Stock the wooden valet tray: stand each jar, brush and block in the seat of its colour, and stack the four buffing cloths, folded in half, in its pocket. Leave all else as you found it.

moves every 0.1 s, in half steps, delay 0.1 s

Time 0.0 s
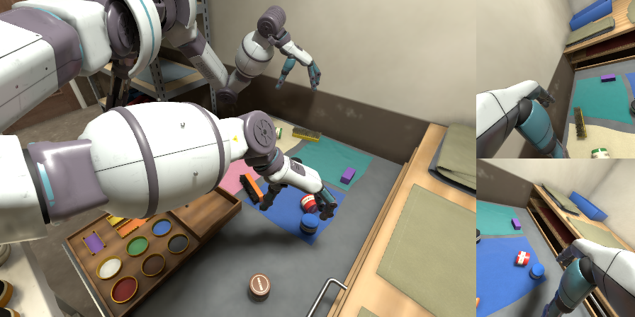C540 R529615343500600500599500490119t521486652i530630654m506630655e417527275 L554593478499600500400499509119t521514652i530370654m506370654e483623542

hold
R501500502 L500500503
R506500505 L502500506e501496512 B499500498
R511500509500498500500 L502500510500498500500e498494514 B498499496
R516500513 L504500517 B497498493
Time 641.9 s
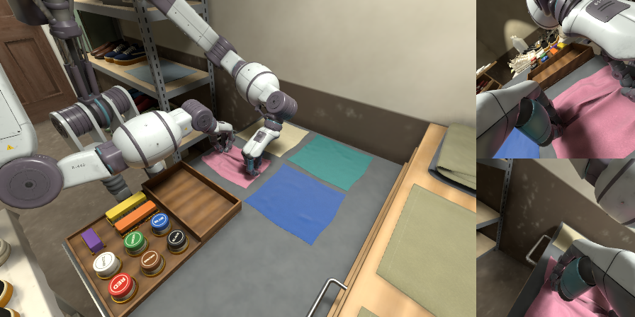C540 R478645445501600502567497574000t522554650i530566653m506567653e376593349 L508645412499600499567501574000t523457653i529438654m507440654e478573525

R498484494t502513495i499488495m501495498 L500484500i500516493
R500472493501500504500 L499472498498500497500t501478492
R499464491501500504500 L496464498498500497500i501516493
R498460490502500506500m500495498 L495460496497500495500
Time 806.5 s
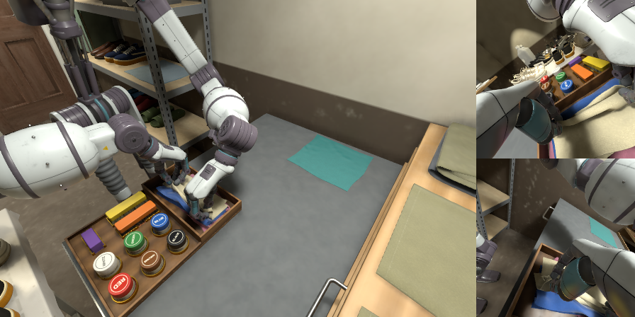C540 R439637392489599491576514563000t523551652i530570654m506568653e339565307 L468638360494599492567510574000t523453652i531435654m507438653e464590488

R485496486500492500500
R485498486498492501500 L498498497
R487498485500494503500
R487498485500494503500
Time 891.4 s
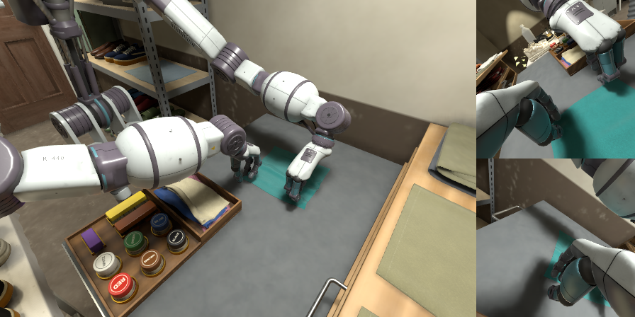C540 R500640399495600495567507574020t522538654i530578654m506578654e400557313 L542640380502600502567497574013t521459653i530426654m506425654e490570477

hold
L498502501
hold
hold
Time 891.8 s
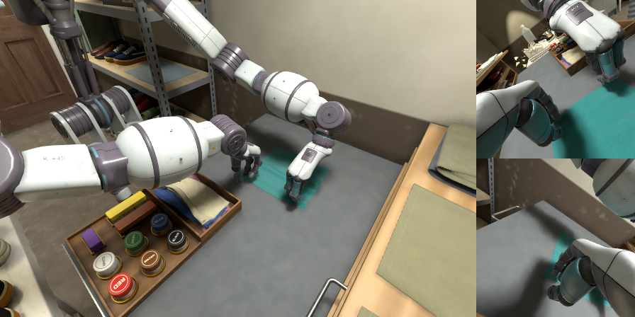C540 R501640399495600495567507574020t522538654i530578655m506578654e400557313 L542640380502600502567497574014t521459653i530425654m506425654e490570478

R500502503
L497506500
R498504501
hold
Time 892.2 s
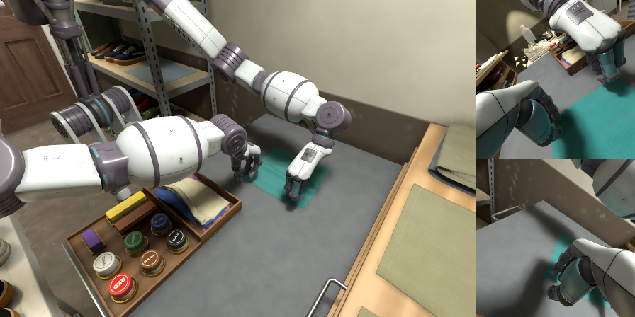C540 R501640399495600495567507574020t522538654i530578655m506578654e400557313 L542640380502600502567497574014t521459653i530425654m506425654e490570478

R498502501
hold
hold
R502500503t500497500i500503500m500503500 L502502503t500504500i500496500m500496500
R505498507t500494500i500506500m500506500 L503500505498498501500t500507500i500492500m500493500
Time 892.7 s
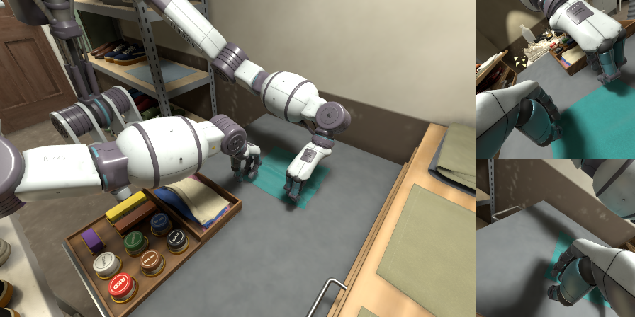C540 R500640399495600495567507574021t522538654i530578655m506578654e400557313 L541640380502600502567497574014t521459653i530425654m506425654e489570478

R512496514502498499500t500491500i500509500m500509500 L509496509t500510500i500490500m500490500
R518494519t500489500i500511500m500510500 L511494512t500511500i500489500m500489500
R523492526502496499500t500489500i500511500m500511500 L516490516501496502500t500512500i500489500m500489500
R526488531502496499500t500489500i500511500m500511500 L518490519500496503500t500512500i500489500m500489500
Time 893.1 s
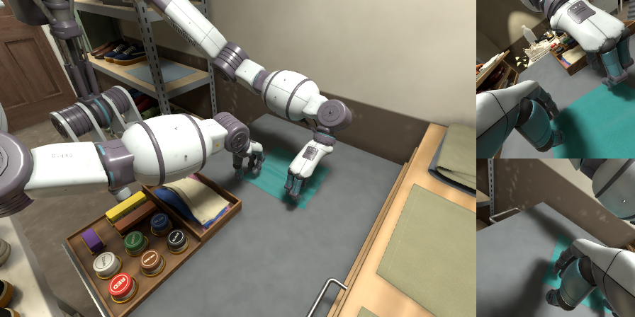C540 R503639402496600495566506574042t521527654i530589655m506589654e402557315 L543639382502600501566498575038t521471653i530413654m506413654e490570479

R528488534502496499500t500491500i500509500m500509500 L522488521498496501500t500511500i500489500m500489500
R528488534502496499500i500505500 L523490523498496501500
R527490532502496499500 L526490526498494501500
R527492532502496496500e529496521 L526494526
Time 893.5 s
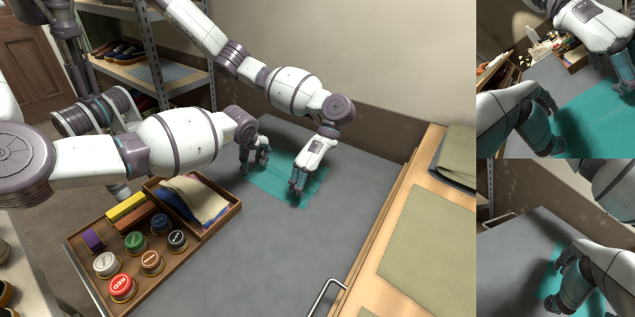C540 R509636409496600496564505577062t521517654i530599655m506599654e408557319 L548637386500600501564499577062t521483653i530401654m506400654e491569481

R530498533502496496500 L524498527498496501500
R530500533 L524500524
R530502533503498498500 L524504527498496501500
R530502533503498498500 L526502526
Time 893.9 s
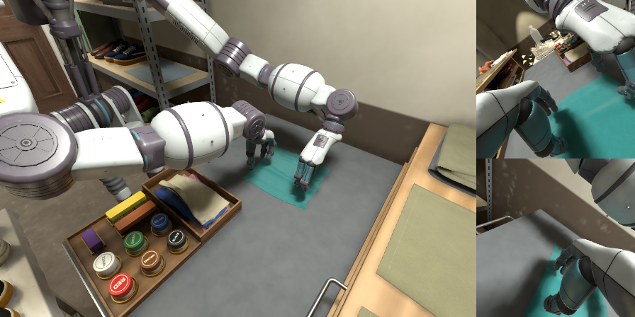C540 R515635415498600497562503578063t521517654i530599655m506600654e415557324 L553636392500600500562500578063t521483653i530400654m506400654e492567483

R530504533503498498500 L524508527498496501500
R528506534503498498500 L520514522
R525516529 L513524515
R520526522500498497500 L507528507
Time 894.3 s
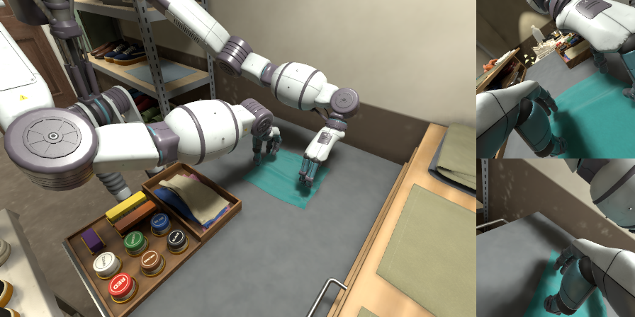C540 R521636422499600500561500579063t521517654i530599655m506600654e420558330 L557638396499600498560502580063t521483653i530400654m506400654e493566485

R511532512 L502528503500500500500
R502532503 L501522502
R500522500 L500514500
R498514501 L499508498
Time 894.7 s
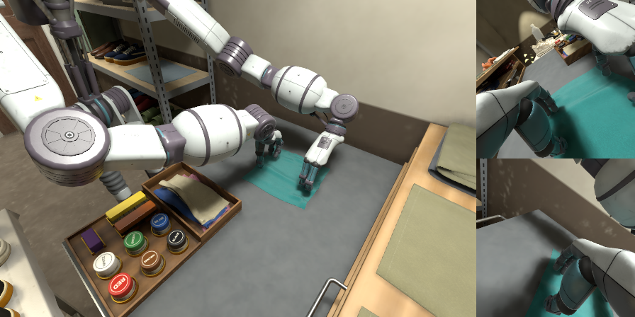C540 R523642424500600500561500579063t521517654i530599655m506600654e421561335 L558643397499600498560502580063t521483653i530400654m506400654e493566483

R500506500
hold
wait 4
R502498499 L500498500
hold
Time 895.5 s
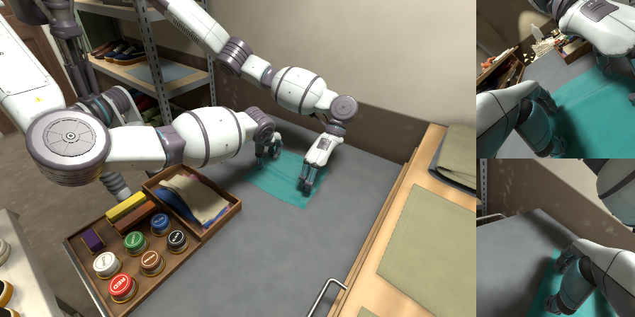C540 R523644424500600500561500579063t521517654i530599655m506600654e421562336 L558644397499600498560502580063t521483653i530400654m506400654e493566482

hold
hold
L500502500
R500506500 L499506498
R499512498 L499512498
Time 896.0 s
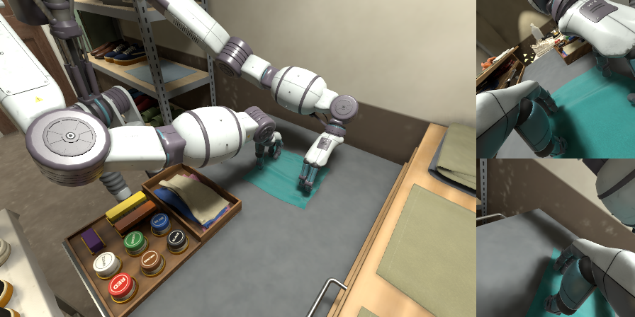C540 R523643424500600500561500579063t521517654i530599655m506600654e421561336 L558644397499600498560502580063t521483653i530400654m506400654e493566482

R499516498 L499518498
R499516498 L499516498
R499514498 L497514500
R499514498501498502500 L498512501
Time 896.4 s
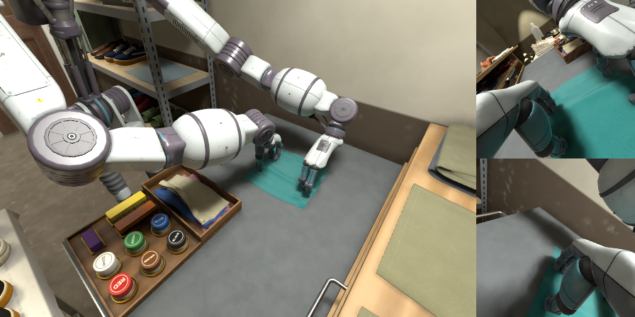C540 R523645424501600500561500579063t521516654i530599655m506600654e421562337 L558645397499600499560502580063t522484653i530400654m506400654e493566481

R499512498i500501500 L501510502
R499510498t501500499 L503508500
R499508498
R499508498500500500500 L501506502
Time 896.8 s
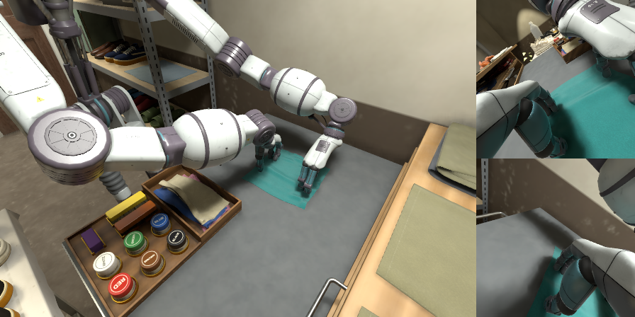C540 R523645424500600500560500580063t521516653i529599655m506600654e421562337 L557645397500600500560501580064t521484653i530400654m506400654e493566481

Ri501501500 Lt501499500
Lm500500501
hold
Rt501500501
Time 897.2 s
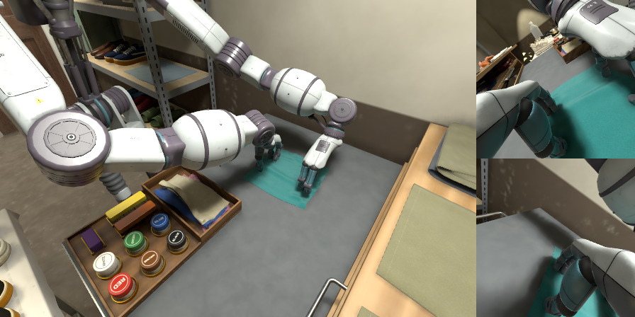C540 R523646424501600501560499580063t521516653i530599654m506600654e421563336 L557645397500600499560501580064t521484653i530400654m506400654e493567481

Lt502499501m500501500
R500506500t500504500i500497500m500497500 Lt501496501i500503501m500504500
R501506502t500507500i500493500m500493500 L504506502t501493500i500507500m500507500
R502506503t500511500i500490500m500490500 L505508507t500489500i500510500m500510500
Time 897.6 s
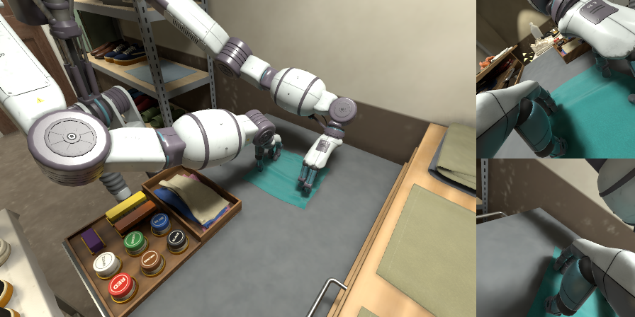C540 R523645424500600500560500580063t521516653i530599654m506600654e421562337 L557645397499600499560501580063t521484653i530401655m506401655e493567481

R503506505t500512500i500488500m500489500 L505508507t500489500i500505500m500505500
R505508504t501499500i500495500m500495500 L503506505t500496500i500505500m500505500
R505508504i500495500m500497500 L502506503t501495500i500504500m500503500
R505506504t501506499 L505508504t501495500
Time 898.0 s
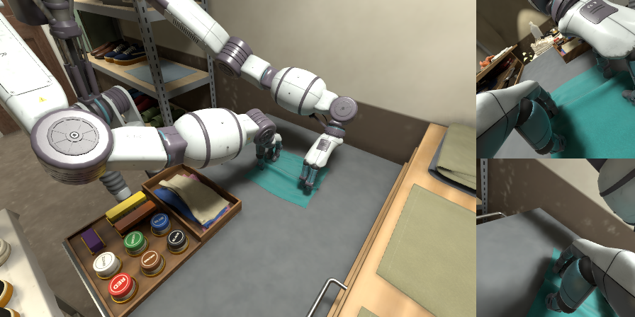C540 R524645425500600500560500580047t521521653i530590655m506588654e422562338 L558645398500600499560501580049t521478654i530409655m506409655e493566482

R503506505t502517498i500492499m500496499 L506508505t501495500
R503506505t502527495i500487497m500493498 L503508505t501495499i500504499m500502499
R505506504t502526494i500484496m500491497 L503506505t501487497i500509498m500506498
R504506502t501515496i500488497m500493498 L503506505t501483496i500512497m500507498
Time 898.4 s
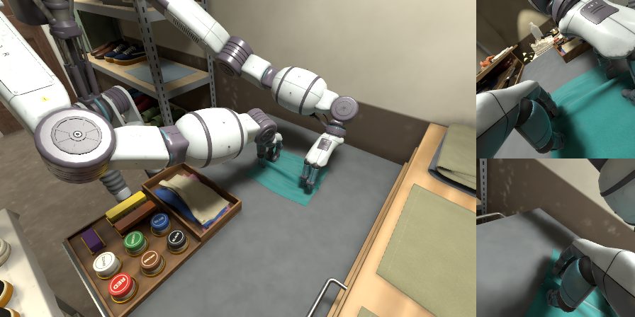C540 R524646426500600501560499580029t522534651i530583654m506584653e422563339 L559645399499600499560501580041t522474653i529413654m506412654e494566482

R501504502t500501501i500496500m500496500 L501506502t501487498i500507499
R500504500t499494503i500501501m500498501 Lt500496500m500502501
Rt499492503i500503502m500499502 Lt499503501i500499501
Rt499494502 Lt499504501m500501501
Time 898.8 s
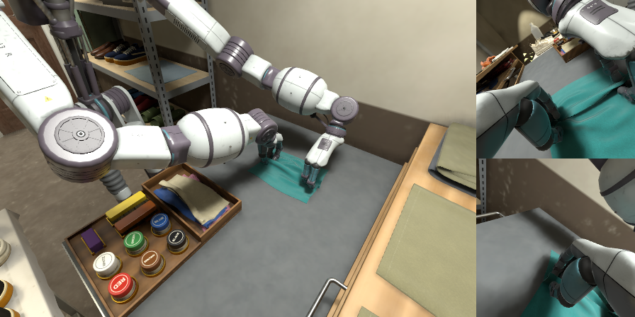C540 R525646426500600500560500580010t523545650i530573652m506577652e423563339 L560646399499600498560502580020t522461651i529423653m506419653e494566482

Rt499494502m500499501 Lt499504501i500499501
Lt500504501
Rt500496501i500502501
Ri500502501
Rt500495501i500503501 L501508502t499504502i500499501
hold
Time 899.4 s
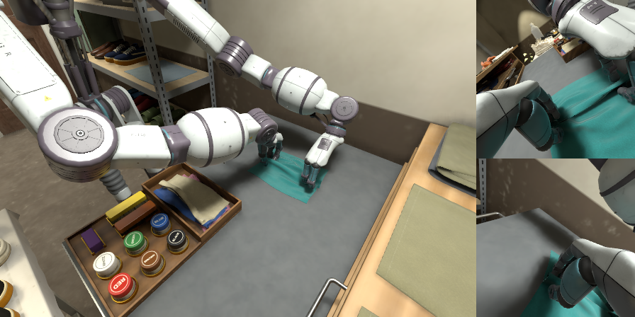C540 R525646427500600501560499580016t522540652i530574653m506577654e423563339 L559645399499600498560502580022t522463652i529422654m506420654e494566481

R499510498 L501510502
Lm500501501
Ri500503501 Lt499504501i501500500m500502501
L501510502
Lt500503501i500501500
hold
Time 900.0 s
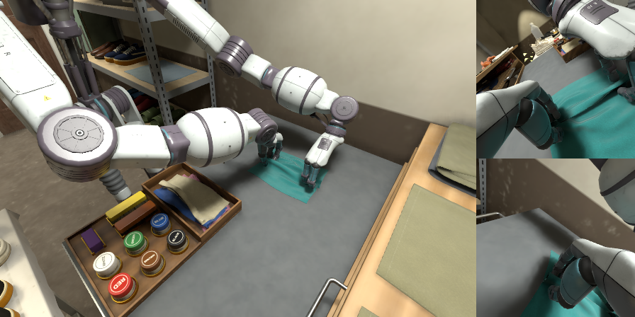C540 R525646426500600501560499580017t522539652i530575653m506577654e423563339 L559645399499600499560502580021t522463653i530422654m506421655e494566481

L501510502m500501499
hold
Lm500501500
hold
Rt500498501i500502501 Lt500501500i500502500m500501500
R499508498t500504500i500498500m500497500 L501508502t500494499i500506499m500504499
Rt501512497i500493498m500495498 Lt501486496i500511497m500506498
Rt502518495i500489497m500493498 Lt502480494i500515495m500508497
Rt502516495i500488496m500494498 Lt502481494i500511496
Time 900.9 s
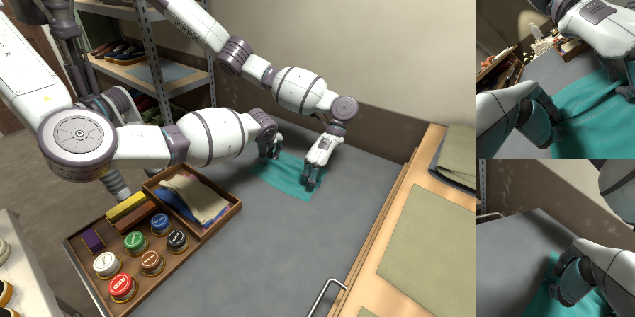C540 R525646427500600501560499580008t522545651i530573653m506573653e423563339 L560646400499600499560502580008t522457651i530430653m506427653e494566482

Rt501510497m500495499 Lm500504499
Rt501508498i499491497 Lt501490497i499508498
R499508498i499490497m500497500 L500506500t501489497m500503500
Rt501508498 L500508500i499509497m500504499
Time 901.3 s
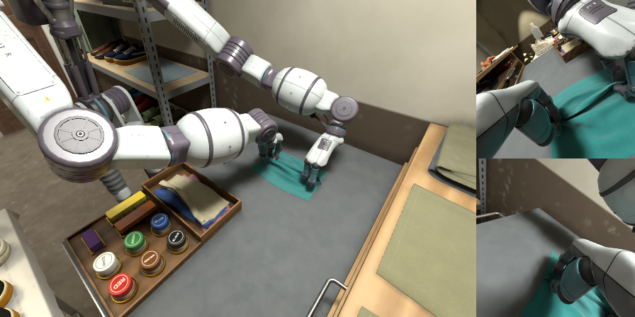C540 R525646427500600501560499580000t522552649i530570653m506568652e423563339 L559646399499600498560502580000t523451650i530432653m506430652e494566482

R499510498t502509497i500488496m501496499 Lt501487496i500510497m500504499
Rt502510497m501496499 Li500511497m501504499
Rt502511496i500488496 Li500511496
Rm500496499 Lt501486495i500511496m500504499
Ri499488496 Lt501485495i500511496m500504499
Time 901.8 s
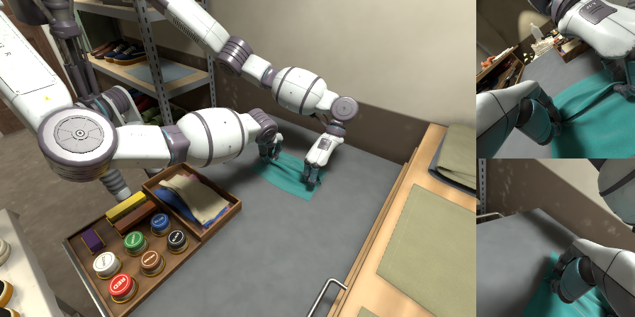C540 R525646427501600501560499580000t522551650i530570653m506567653e423563339 L559646399499600498560502580000t523451651i530433653m506433653e494566481

Rm500496498
Rt502512496i499487496m500496498 Li499512496
R498508497m500495498 L500508500t501484494m500504498
R498506497 L500504500
R499502498t502514495i500487495 L501500502i499512495m500505498
R500496497i500486495m500495498 L501494502
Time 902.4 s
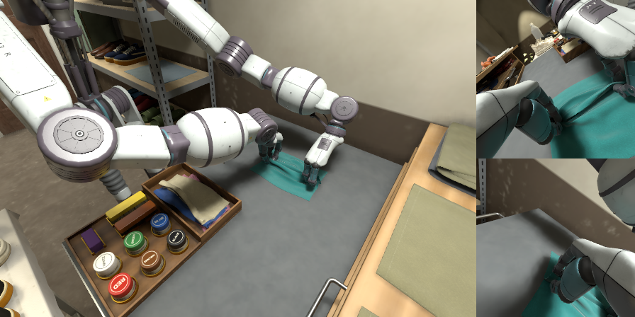C540 R525646427500600501560499580000t522550651i530569654m506566653e423563339 L559645399499600498560502580000t523452651i530433654m506434653e494566482

R500488497 L500488500i500513495
R500482500 L500482500
R500480500t502515495m501495498 L498480501
R498482501 L498484504t501483494
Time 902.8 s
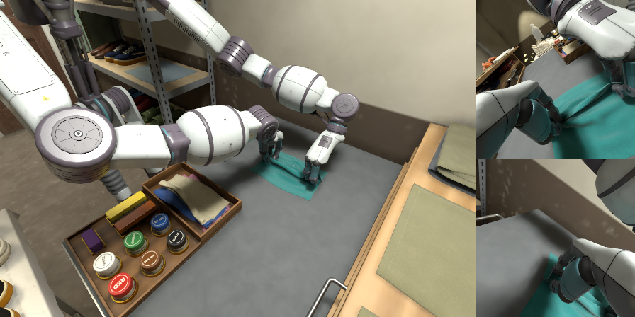C540 R525643426500600500560500580000t522550651i531568654m505565653e423562338 L559642399499600498560502580000t522451651i530433654m506435653e494566483

R500482500 L498484501
R500486500i499486495 L500486500
R502488499t502515494 L497488500
R500492500 L498492501
